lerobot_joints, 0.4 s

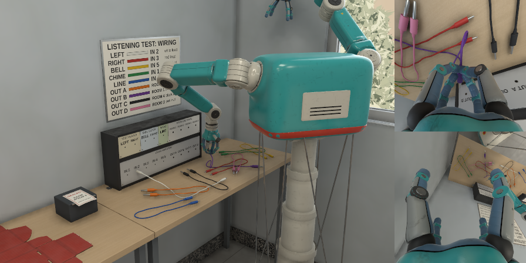R joints 136 27 -87 28 124 -115 -62, 481 -90 1487, 14 10 -98, -17 98 7, 126, tips 0 -73 123, 72 0 123, 0 72 123, -72 0 123. L joints 70 63 -108 117 53 -51 44, 369 293 854, 16 1 -99, -76 65 -12, 7, tips 0 6 120, 8 0 121, 0 -15 123, -14 0 123. Torso joints 549. Base. Camera -1316 776 1485, 93 -23 -29, -24 -97 -1
{"right_j1.pos": 135.7, "right_j2.pos": 27.2, "right_j3.pos": -87.4, "right_j4.pos": 28.0, "right_j5.pos": 123.8, "right_j6.pos": -114.7, "right_j7.pos": -62.0, "right_grip.pos": 100, "right_thumb_x.pos": 0.0, "right_thumb_y.pos": -72.6, "right_thumb_z.pos": 123.2, "right_index_x.pos": 72.4, "right_index_y.pos": 0.0, "right_index_z.pos": 123.3, "right_middle_x.pos": 0.0, "right_middle_y.pos": 72.4, "right_middle_z.pos": 123.3, "right_ring_x.pos": -72.4, "right_ring_y.pos": 0.0, "right_ring_z.pos": 123.3, "left_j1.pos": 69.8, "left_j2.pos": 62.8, "left_j3.pos": -108.0, "left_j4.pos": 116.9, "left_j5.pos": 53.1, "left_j6.pos": -51.2, "left_j7.pos": 44.4, "left_grip.pos": 6, "left_thumb_x.pos": 0.0, "left_thumb_y.pos": 5.7, "left_thumb_z.pos": 120.1, "left_index_x.pos": 7.8, "left_index_y.pos": 0.0, "left_index_z.pos": 120.9, "left_middle_x.pos": 0.0, "left_middle_y.pos": -14.9, "left_middle_z.pos": 122.6, "left_ring_x.pos": -13.7, "left_ring_y.pos": 0.0, "left_ring_z.pos": 122.7, "t1.pos": 548.7, "forward.pos": 0.0, "left.pos": 0.0, "turn_left.pos": 0.0}

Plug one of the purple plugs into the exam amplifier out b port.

{"right_j1.pos": 135.6, "right_j2.pos": 27.3, "right_j3.pos": -87.4, "right_j4.pos": 28.3, "right_j5.pos": 123.8, "right_j6.pos": -114.6, "right_j7.pos": -61.9, "right_grip.pos": 100, "right_thumb_x.pos": 0.0, "right_thumb_y.pos": -72.5, "right_thumb_z.pos": 123.2, "right_index_x.pos": 72.3, "right_index_y.pos": 0.0, "right_index_z.pos": 123.3, "right_middle_x.pos": 0.0, "right_middle_y.pos": 72.3, "right_middle_z.pos": 123.3, "right_ring_x.pos": -72.3, "right_ring_y.pos": 0.0, "right_ring_z.pos": 123.3, "left_j1.pos": 63.1, "left_j2.pos": 66.7, "left_j3.pos": -103.9, "left_j4.pos": 109.1, "left_j5.pos": 56.1, "left_j6.pos": -50.4, "left_j7.pos": 60.8, "left_grip.pos": 0, "left_thumb_x.pos": 0.0, "left_thumb_y.pos": -8.3, "left_thumb_z.pos": 110.1, "left_index_x.pos": -16.2, "left_index_y.pos": 0.0, "left_index_z.pos": 102.8, "left_middle_x.pos": 0.0, "left_middle_y.pos": 13.1, "left_middle_z.pos": 103.6, "left_ring_x.pos": 14.3, "left_ring_y.pos": 0.0, "left_ring_z.pos": 102.6, "t1.pos": 549.1, "forward.pos": -0.2, "left.pos": 0.0, "turn_left.pos": 0.0}
